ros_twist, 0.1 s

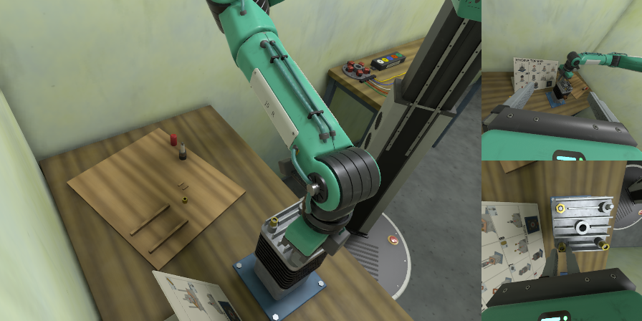R 573 -282 231, -1 0 -100, -87 50 1, 17. L 557 103 520, 18 -92 -34, -91 -29 29, 110. Camera 889 -360 754, -68 -12 -72, -29 95 11

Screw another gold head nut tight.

right_twist: {linear: {x: -0.026, y: 0.033, z: -0.003}, angular: {x: 0.00, y: 0.00, z: 0.00}}
right_gripper: {position: 0.016}
left_twist: {linear: {x: -0.001, y: -0.002, z: 0.000}, angular: {x: 0.00, y: 0.00, z: 0.00}}
left_gripper: {position: 0.110}
